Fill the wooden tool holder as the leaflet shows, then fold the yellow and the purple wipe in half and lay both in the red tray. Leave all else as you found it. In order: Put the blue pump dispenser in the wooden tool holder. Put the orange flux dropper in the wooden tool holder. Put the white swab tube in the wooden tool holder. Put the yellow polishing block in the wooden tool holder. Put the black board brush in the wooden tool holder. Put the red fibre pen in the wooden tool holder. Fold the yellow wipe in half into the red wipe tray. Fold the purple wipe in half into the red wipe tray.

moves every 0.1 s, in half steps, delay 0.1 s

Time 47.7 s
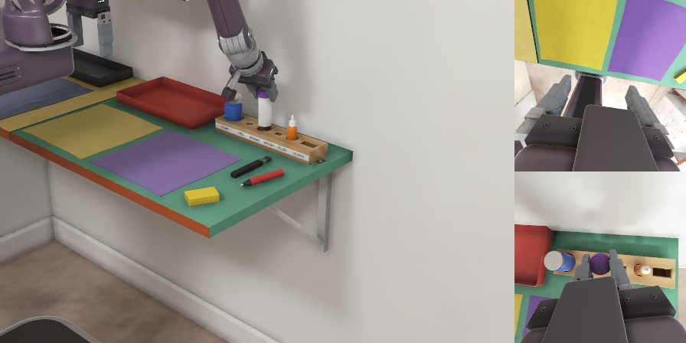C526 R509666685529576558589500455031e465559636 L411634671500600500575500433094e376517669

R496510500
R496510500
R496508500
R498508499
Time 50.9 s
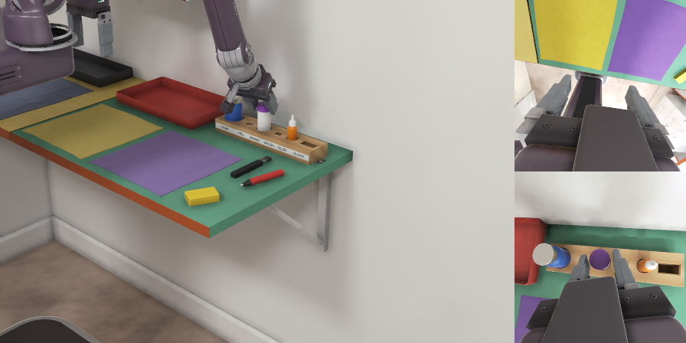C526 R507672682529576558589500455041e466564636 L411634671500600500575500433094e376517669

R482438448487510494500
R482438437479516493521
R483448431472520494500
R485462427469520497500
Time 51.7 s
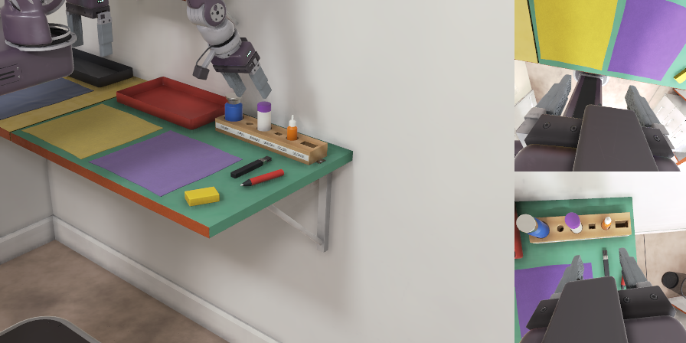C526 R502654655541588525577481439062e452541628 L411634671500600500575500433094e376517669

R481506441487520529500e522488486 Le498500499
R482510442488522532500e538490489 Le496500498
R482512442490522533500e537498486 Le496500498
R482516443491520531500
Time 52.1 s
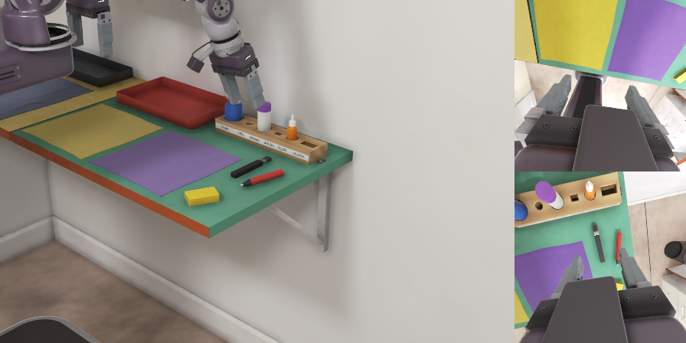C526 R498656643526596510570489430062e455538625 L411634671500600500575500433094e375517669

R482518448491520529500
R478518451491520531500
R479520453489522530500
R477524453489520530500
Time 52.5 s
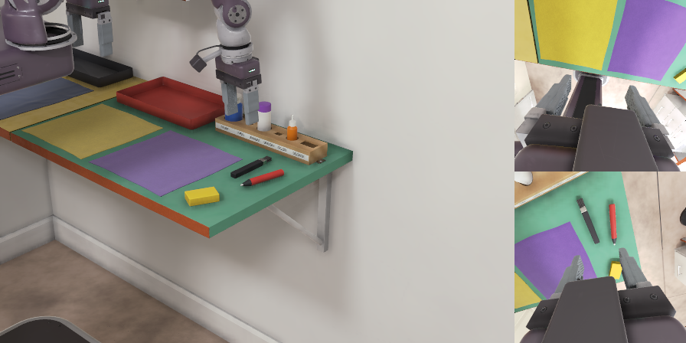C526 R495660632504600501560499420062e461541621 L411634671500600500575500433094e375517669

R477528453487520529500
R477530454487518529500
R478534457485518528500
R475540458485516528500
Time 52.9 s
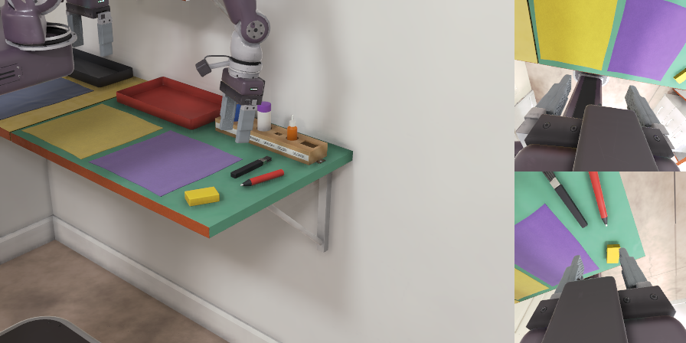C526 R491666621482598493548503412062e468549618 L411634671500600500575500433094e375517669

R472548461485516528500
R470556465485514528500
R472554470487510523500
R477544479492506514500
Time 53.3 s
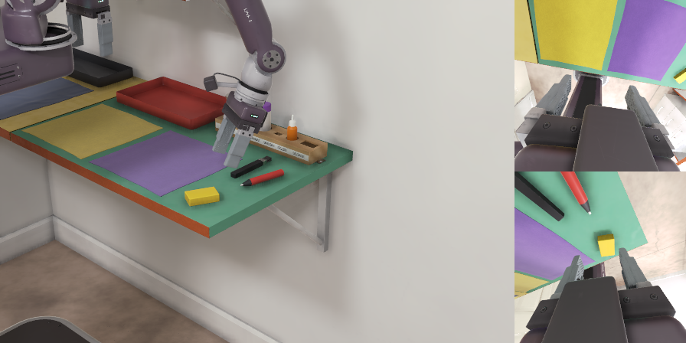C526 R486676613460590486536502407062e475564615 L411634671500600500575500433094e375517669

R483526490495502506500
hold
hold
hold
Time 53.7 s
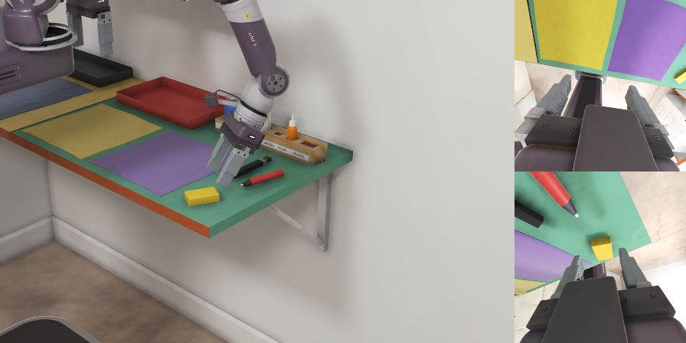C526 R483683610453587483534500406062e476572614 L411634671500600500575500433094e375517669

R491516491502500501500
R482532485504500502500
R478536486
R480530491
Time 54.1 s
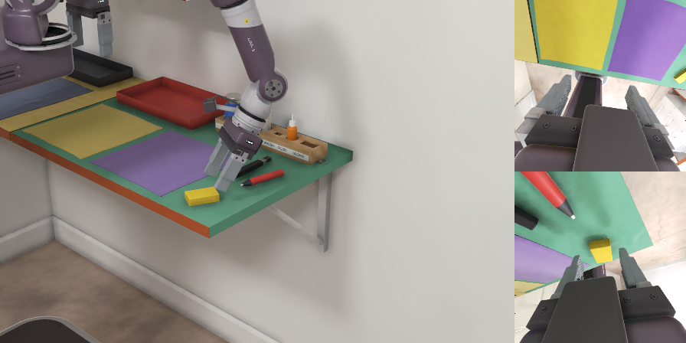C526 R481686609452586484534501406062e477575613 L411634671500600500575500433094e375517669

R482524496
R486516498
R492508499
R496500498500498500460
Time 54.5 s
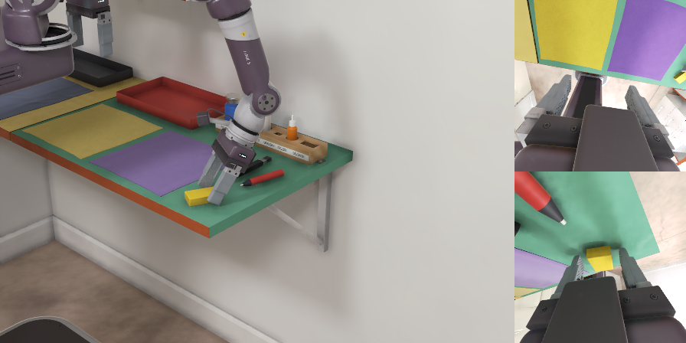C526 R478692607452586484534502406062e477579612 L411634671500600500575500433094e375517669

R498498499500498500460
R497498501500500500460
R497498501501500498490
R498494499501500498490
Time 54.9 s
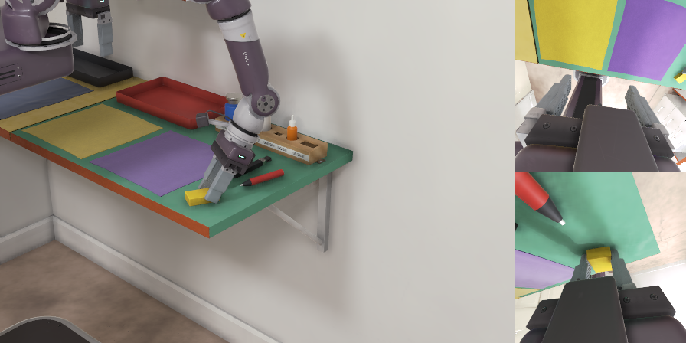C526 R478692607452586484534502406035e477579612 L411634671500600500575500433094e375517669

R499476502502500496490
R505454504503498493490
R519444515513494477500
R538442528520490461500
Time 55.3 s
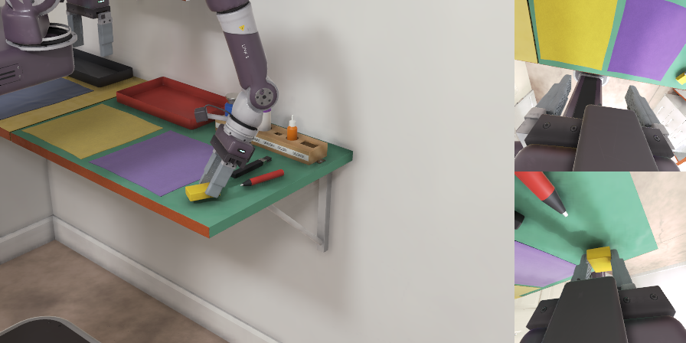C526 R478688607455588485535502406035e476574612 L411634671500600500575500433094e375517669

R551450538522486451500
R559458544521482444500
R566464547516478439500
R572466550512476440500
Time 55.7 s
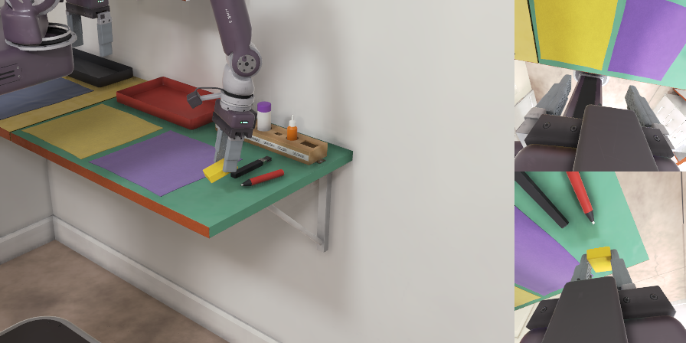C526 R488678615489599497546503411035e470556613 L411634671500600500575500433094e375517669

R574470555510476439500
R578472559513476438500
R582476570524480443500
R583480579536480448500
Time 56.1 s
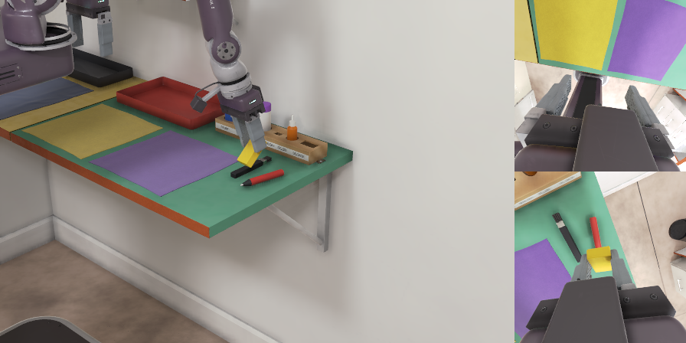C526 R504672627532594508559487420035e465551617 L411634671500600500575500433094e375517669

R582486585548480456500
R579492584554480463500
R573502581553478469500
R565510575547478473500
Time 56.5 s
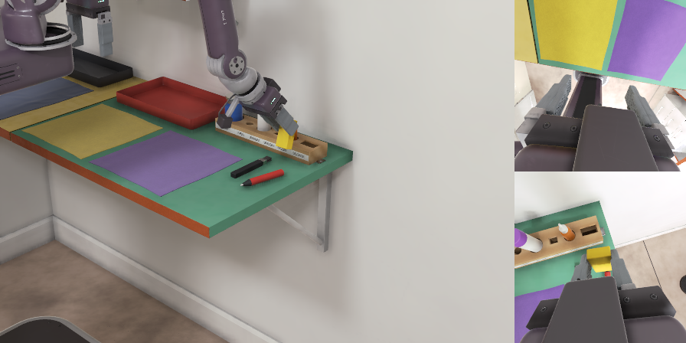C526 R522669645556573541565492425035e469561617 L411634671500600500575500433094e375517669

R548512559533482480500
R527510536519490487500
R512506517508496493500
hold
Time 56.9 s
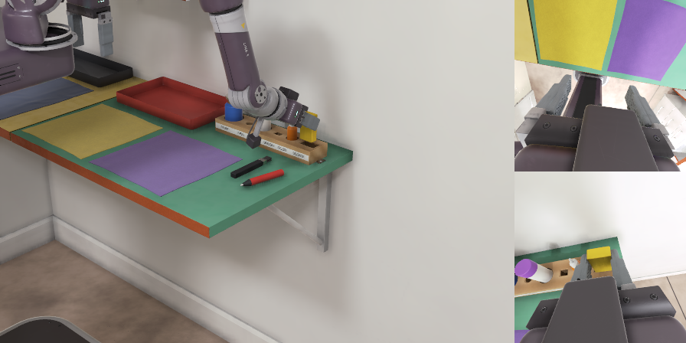C526 R533672658558551564574500433035e474578616 L411634671500600500575500433094e375517669

hold
hold
hold
hold
R497500501
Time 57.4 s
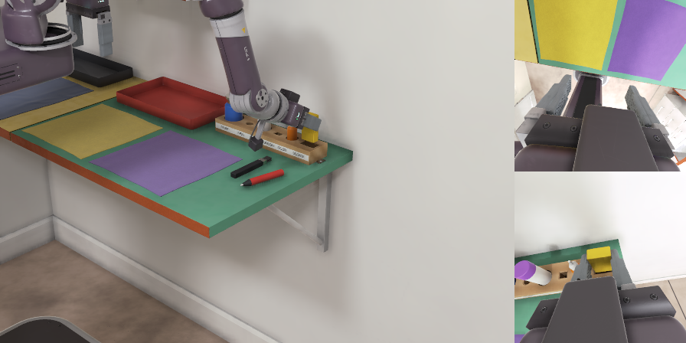C526 R533672658558550564574500433035e474579616 L411634671500600500575500433094e375517669

R496502505
R496506505500498500500
R496508505
R495508502
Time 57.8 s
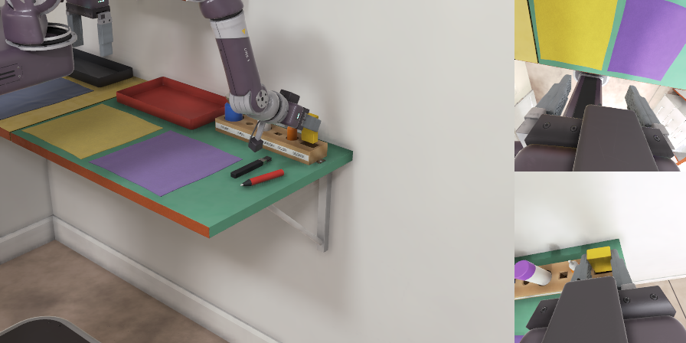C526 R533673659558550564575500433035e474580616 L411634671500600500575500433094e375517669

R495508502
R497508501
R498508499
R498510499
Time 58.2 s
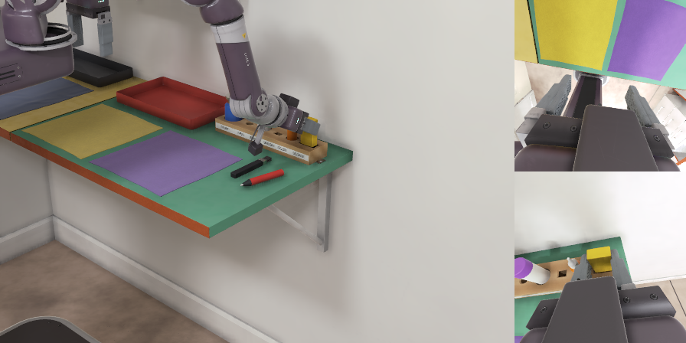C526 R533675660557550565575500434035e474582616 L411634671500600500575500433094e375517669

R496510500
R496508500
R496508498
R498508499
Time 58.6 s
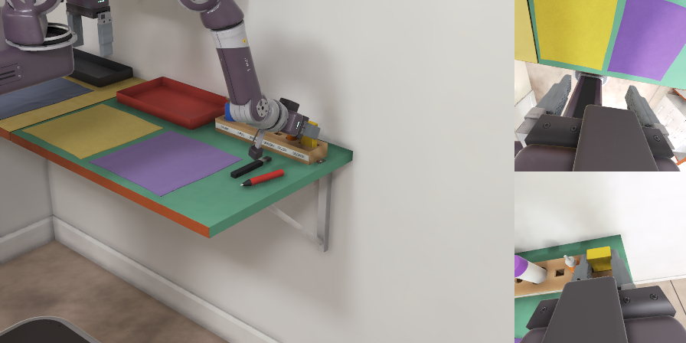C526 R533678660557550565575500434035e474585617 L411634671500600500575500433094e375517669

R498508499
R498508499
R496508500
R496508500
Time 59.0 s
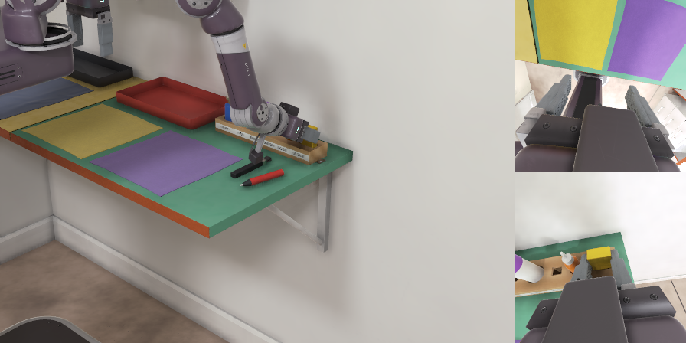C526 R533681660557550565575500434035e474587616 L411634671500600500575500433094e375517669

hold
R498500499
hold
hold
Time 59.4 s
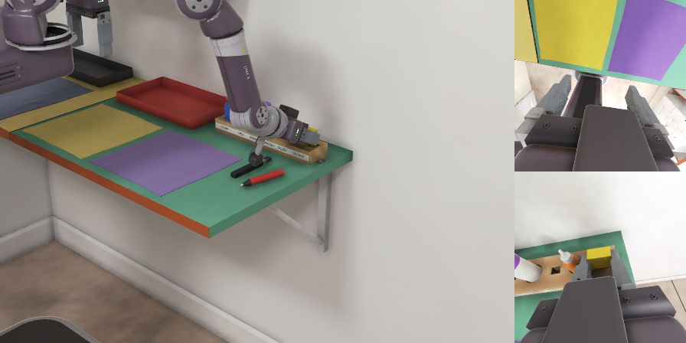C526 R533682660557550565575500434035e474589616 L411634671500600500575500433094e375517669

R498498499
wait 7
R498498499500500500512
hold
hold
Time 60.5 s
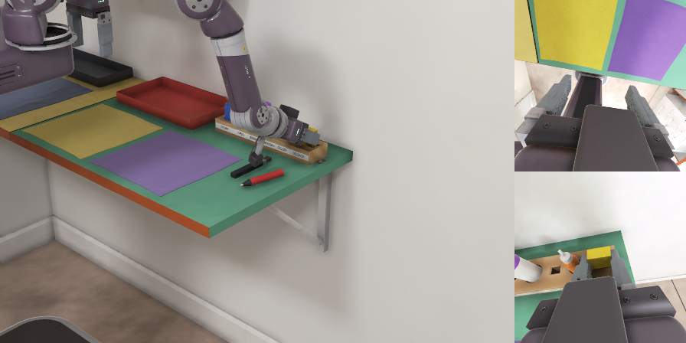C526 R533682660557550565575500434037e474589616 L411634671500600500575500433094e375517669

R497496501
R495494498
R481484483
R469476471498500499500
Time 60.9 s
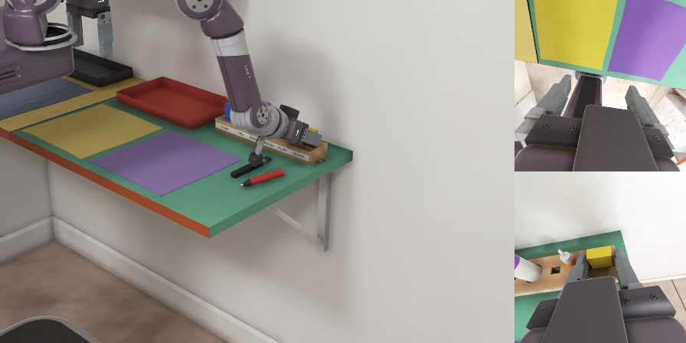C526 R533681659557550565575500434047e474588616 L411634671500600500575500433094e375517669

R470474469491502500500
R472480474480504504493
R478488481468506508500
R479496488458506510500
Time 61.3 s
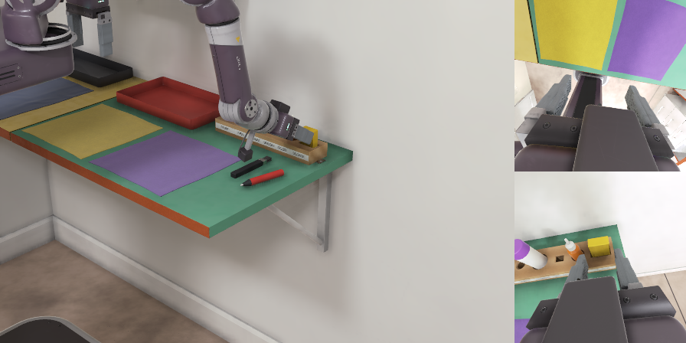C526 R527677653558555560574496432047e473579614 L411634671500600500575500433094e375517669

R477498492450506513500
R473500492449504516500
R470500493453504523500
R468502494459504528500
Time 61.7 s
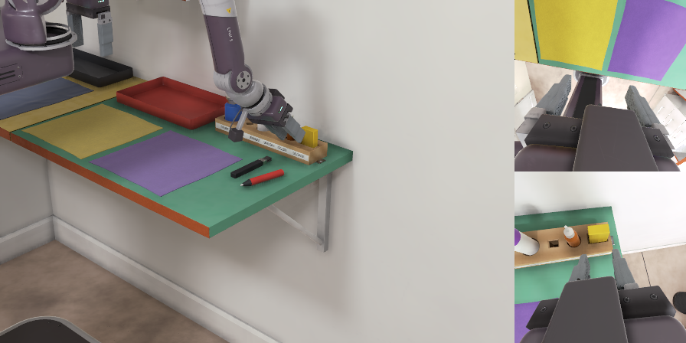C526 R523677651555576536572480434040e469568623 L411634671500600500575500433094e375517669

R468502499471502531500
R469502501481502533500
R471502500484504536500e521484521 Le498500499
R471504502485504537500e535486525 Le498502499
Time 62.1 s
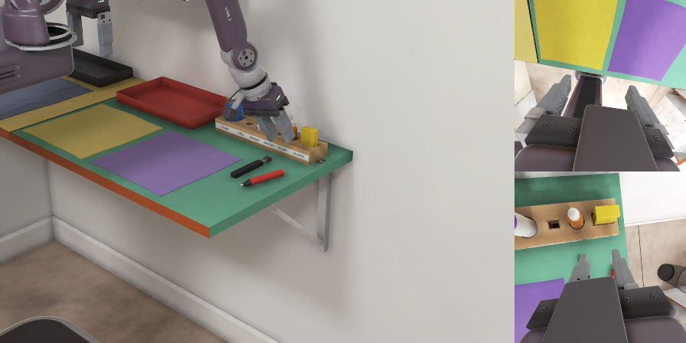C526 R518678650540590517575479437040e467563629 L411634671500600500575500433094e375517669

R464506501483506543500e527502523
R459508499479506547500
R460508497474506548500
R464508497470506541500
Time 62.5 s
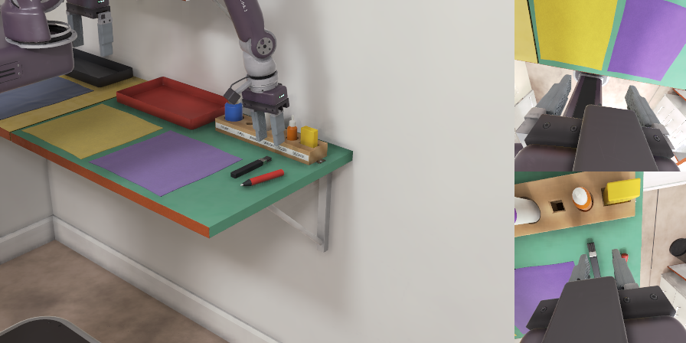C526 R510680649508600502576495436040e472563634 L411634671500600500575500433094e375517669

R475508497476504529500
R484506497484502517500
hold
R496500498
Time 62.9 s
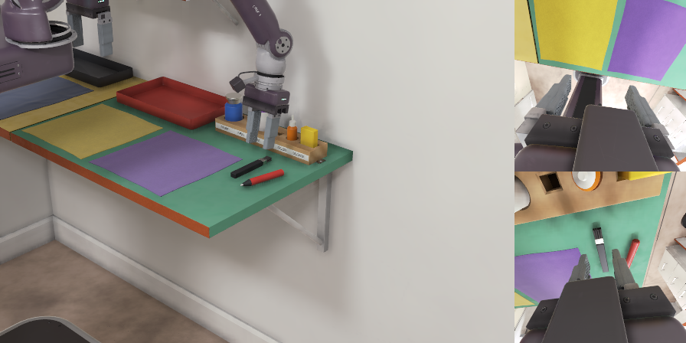C526 R505682649487598486575500434040e473573638 L411634671500600500575500433094e375517669

hold
hold
R495514496
R492534490
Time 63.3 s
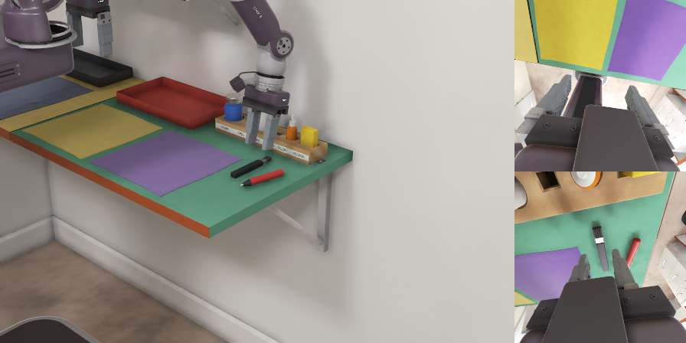C526 R504683648485598484575500434040e473573638 L411634671500600500575500433094e375517669

R489542486
R490538489
R491530491
R495518496
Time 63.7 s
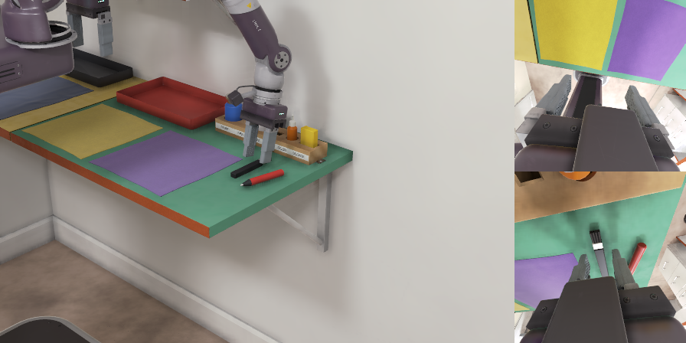C526 R503690646485598484575500434040e474579637 L411634671500600500575500433094e375517669

R496508498
R497502501498500499460
hold
hold
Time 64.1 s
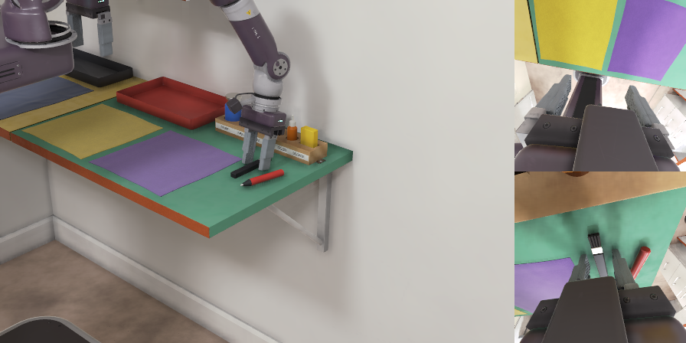C526 R503694646485597483575500434031e473582637 L411634671500600500575500433094e375517669

hold
R496494500
R497474501503500499500
R500448504507500494500
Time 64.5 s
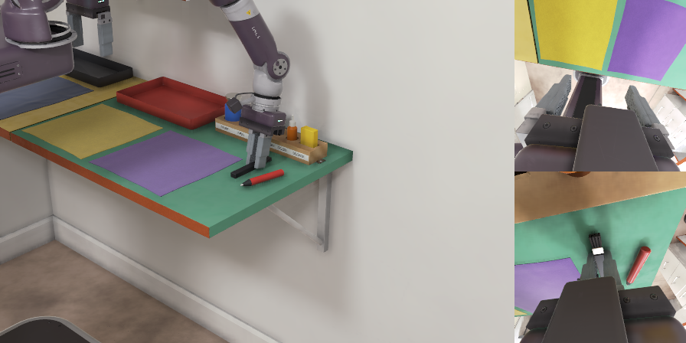C526 R502693646485597483575500434015e473582637 L411634671500600500575500433094e375517669

R505428513516500483500
R512418523527496468500
R517424530530494457500
R520436533530494452500
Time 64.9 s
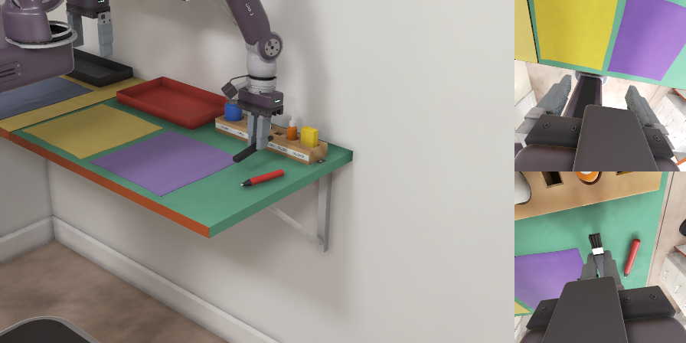C526 R504681649498600495576498434015e472564635 L411634671500600500575500433094e375517669

R515458529523494460500
R513472519515496467500e468486492 Le500498500
R510480518512496473500e461502489 Le502500501
R507480519513496475500e466504489 Le502500501
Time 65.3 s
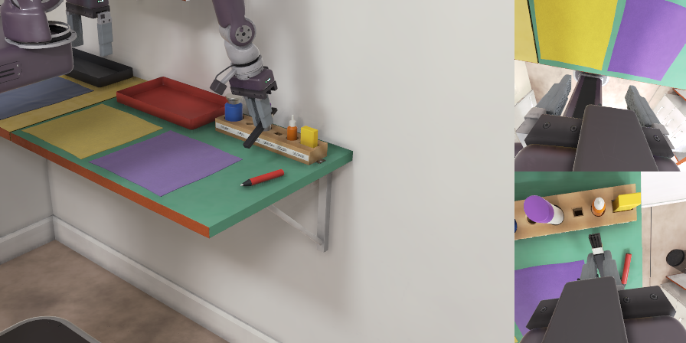C526 R508671654527595513576487436015e466553634 L411634671500600500575500433094e375517669

R510476522518496471500e479500493
R516472533528496462500e487506494 Le504500502
R519472541539494458500
R518474543549494460500
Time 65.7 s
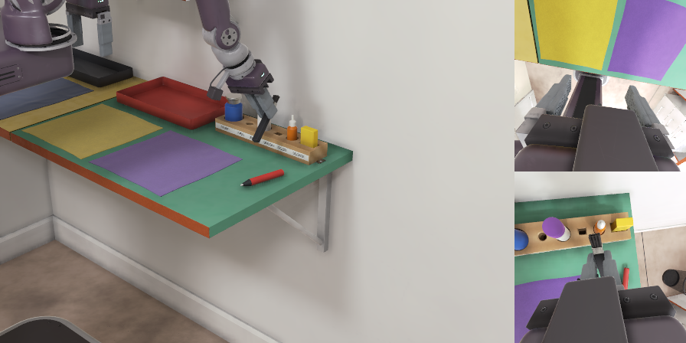C526 R511666660547584527574479436015e460554632 L411634671500600500575500433094e375517669

R514480541556494464500
R513486539558494469500
R510492535558494473500
R508500530555494476500
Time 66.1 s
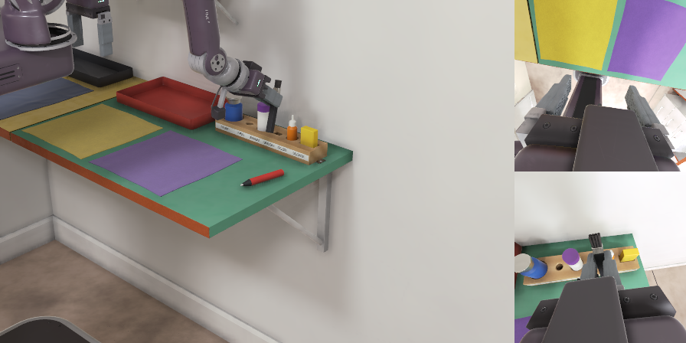C526 R514663668562559552572484432015e462564629 L411634671500600500575500433094e375517669

R505508522546494481500
R502512514531494485500
R501512507518496490500
hold
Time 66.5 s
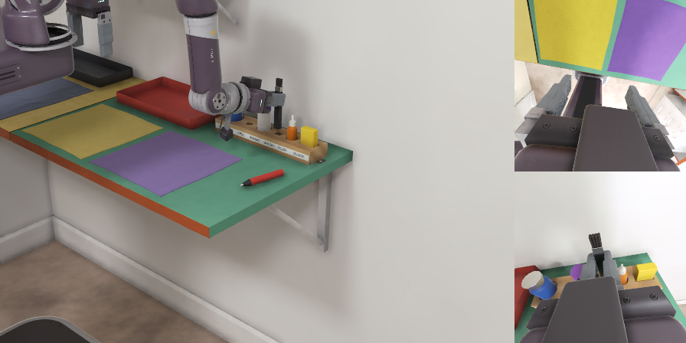C526 R516664674565525571574499433015e465582627 L411634671500600500575500433094e375517669

hold
hold
hold
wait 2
R496498500
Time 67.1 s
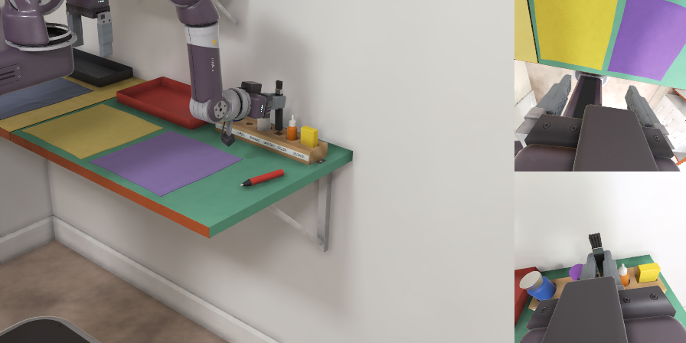C526 R516665674565522573574500433015e465585627 L411634671500600500575500433094e375517669

hold
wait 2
R497500501
R497504503
R494506504
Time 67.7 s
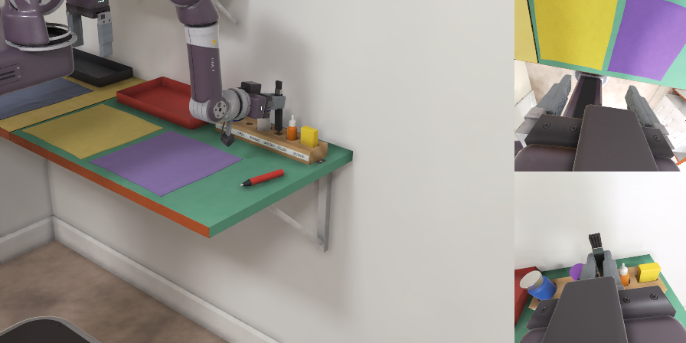C526 R516665674565522573574500433015e465585627 L411634671500600500575500433094e375517669

R495508502
R497508501
R497508501
R497508501
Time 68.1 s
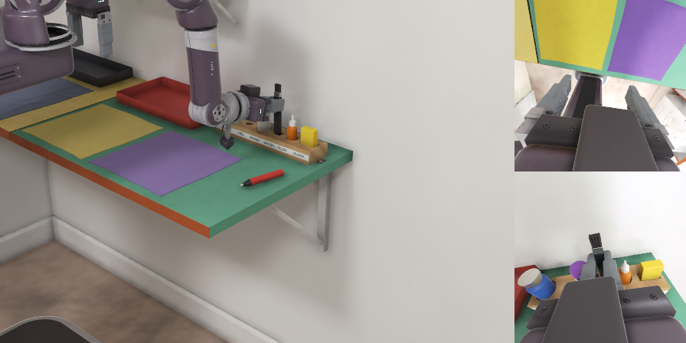C526 R516667675565522573574500433015e465587627 L411634671500600500575500433094e375517669

R498510499
R496514498
R496514498
R496510498
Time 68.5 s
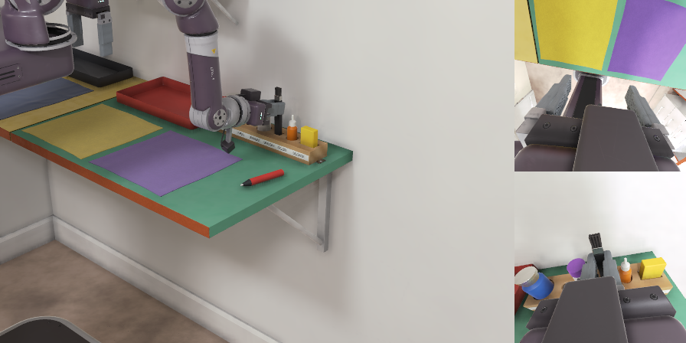C526 R516670675565521573575500433015e465590627 L411634671500600500575500433094e375517669

R495508498
R495508498
R496512498
R496512498
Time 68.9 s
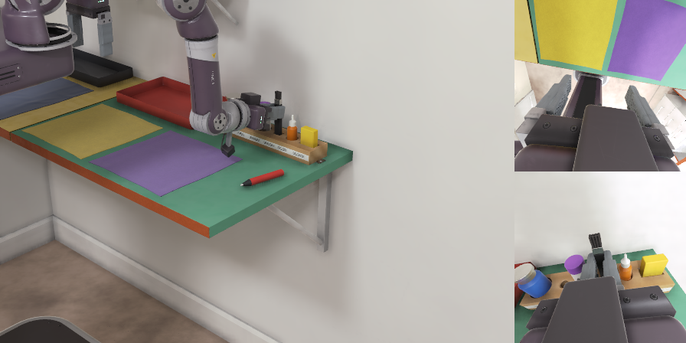C526 R516672675565521573575500433015e465592627 L411634671500600500575500433094e375517669

R496510498
R496506498
hold
hold
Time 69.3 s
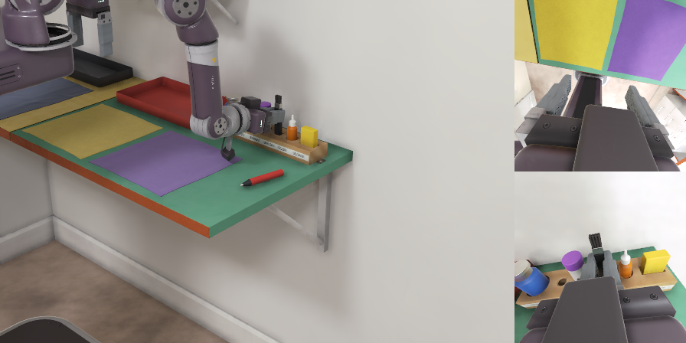C526 R516674675565521573574500433015e465594627 L411634671500600500575500433094e375517669

hold
R498498499500500500500
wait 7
R498498499500500500510
hold
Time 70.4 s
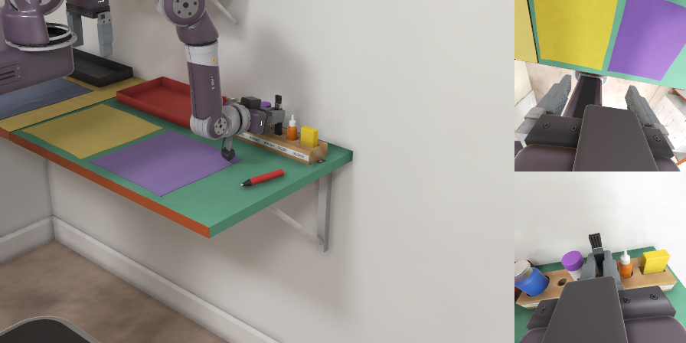C526 R516674675565521573574500433015e465595627 L411634671500600500575500433094e375517669

hold
R497496501
R496496500
R483494488
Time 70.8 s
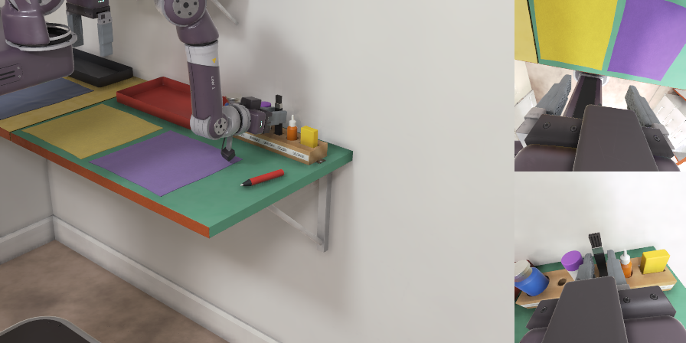C526 R516674675565521573574500433025e465594627 L411634671500600500575500433094e375517669

R469492471497500501500
R462488457496502505500
R461484450492504512515
R464490429485508519500
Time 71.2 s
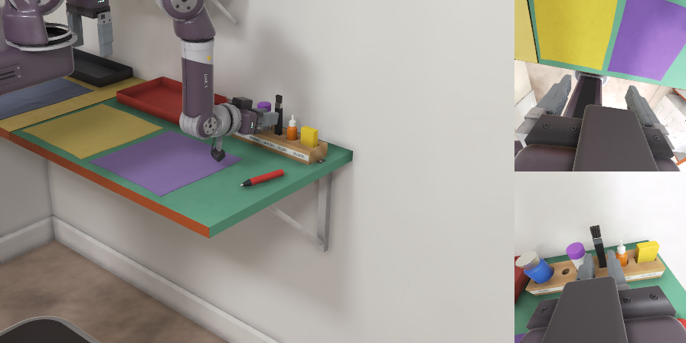C526 R511673670565524572574500433025e465591624 L411634671500600500575500433094e375517669

R464498405476512529500
R463510387474516532500
R464520376474518532500
R471534375475520531500
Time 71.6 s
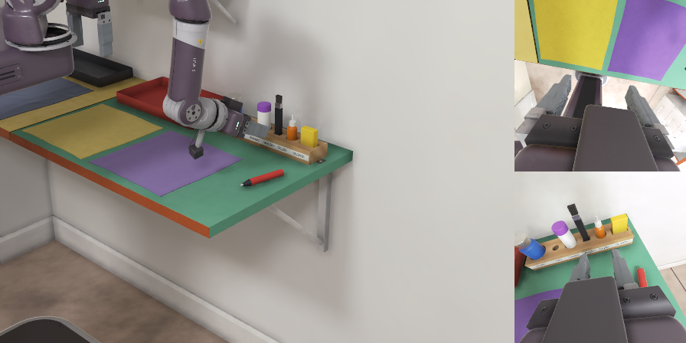C526 R503673647564549559567503425040e466577614 L411634671500600500575500433094e375517669

R475542379475518526500
R486542410481512518500
R496536450489506510500
R501524478493504506500
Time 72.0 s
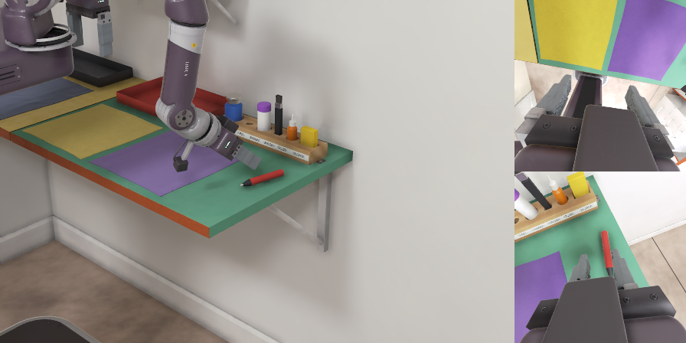C526 R500682626560566544558501419040e466574600 L411634671500600500575500433094e375517669

hold
hold
hold
R510510507
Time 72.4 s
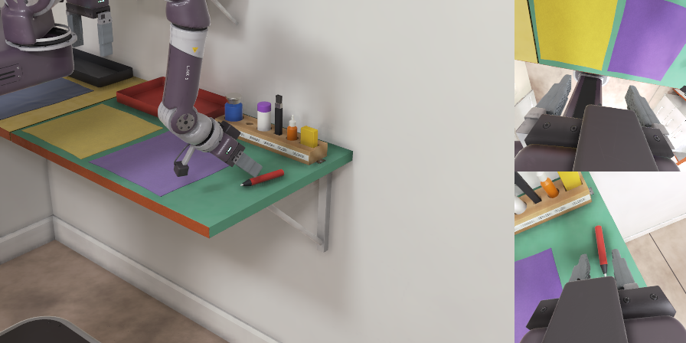C526 R500684624560568542557500418040e467576599 L411634671500600500575500433094e375517669

R522522514
R528526517500498500500
R526522516
R517518512
